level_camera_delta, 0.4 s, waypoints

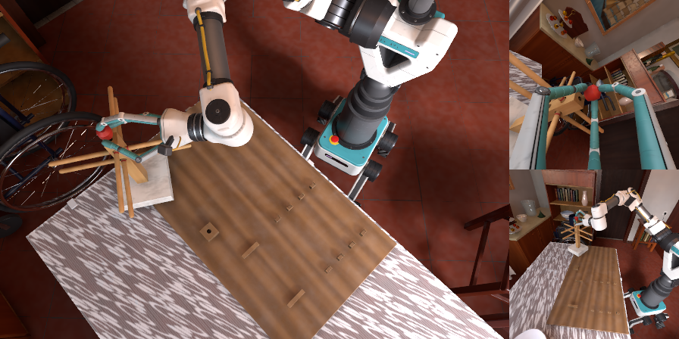R -330 730 377, -98 20 5, -5 -48 87, 28, tips 0 -22 199, 14 9 199, -19 12 199. Base. Camera 1083, 0 93 37, 100 0 0

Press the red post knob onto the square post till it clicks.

R500511500500500501486t500507498i493496498m509494497 B500500500
